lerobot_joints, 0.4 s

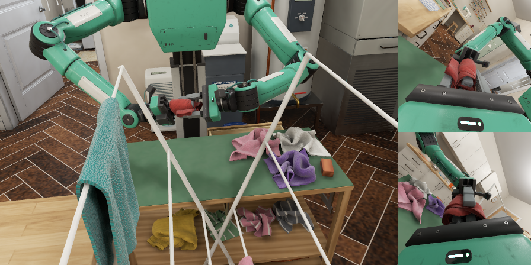R joints 84 38 -127 99 -115 -51 126, 576 -31 1061, 24 95 21, 39 -29 87, 7. L joints 53 26 -64 85 -49 56 -38, 575 -59 1059, -25 -95 -20, -78 7 63, 47. Torso joints 741. Base. Camera 1498 -81 1531, -85 7 -53, 10 99 -4
{"right_j1.pos": 84.2, "right_j2.pos": 38.0, "right_j3.pos": -126.7, "right_j4.pos": 98.7, "right_j5.pos": -114.8, "right_j6.pos": -51.3, "right_j7.pos": 125.8, "right_grip.pos": 6, "left_j1.pos": 53.4, "left_j2.pos": 26.2, "left_j3.pos": -63.9, "left_j4.pos": 84.7, "left_j5.pos": -49.2, "left_j6.pos": 56.4, "left_j7.pos": -38.1, "left_grip.pos": 43, "t1.pos": 740.7, "forward.pos": 0.0, "left.pos": 0.0, "turn_left.pos": 0.0}

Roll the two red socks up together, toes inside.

{"right_j1.pos": 84.1, "right_j2.pos": 38.1, "right_j3.pos": -126.6, "right_j4.pos": 98.7, "right_j5.pos": -115.0, "right_j6.pos": -51.5, "right_j7.pos": 125.5, "right_grip.pos": 9, "left_j1.pos": 53.4, "left_j2.pos": 27.0, "left_j3.pos": -63.5, "left_j4.pos": 84.8, "left_j5.pos": -48.9, "left_j6.pos": 57.2, "left_j7.pos": -38.3, "left_grip.pos": 43, "t1.pos": 740.7, "forward.pos": 0.0, "left.pos": 0.0, "turn_left.pos": 0.0}
